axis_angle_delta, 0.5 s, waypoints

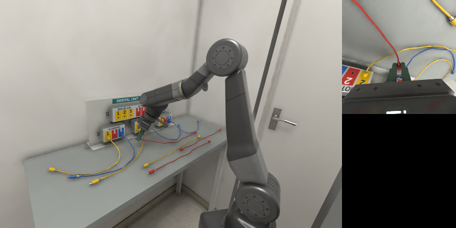R 491 362 915, 15 39 -91, -93 37 0, 11. Base. Camera -253 387 1298, 92 -23 -31, -22 -97 8

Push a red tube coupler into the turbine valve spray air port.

position: 0.3 5.7 0.9; rotation: 0.00 -0.01 -1.00 21.1; gripper: 0.0
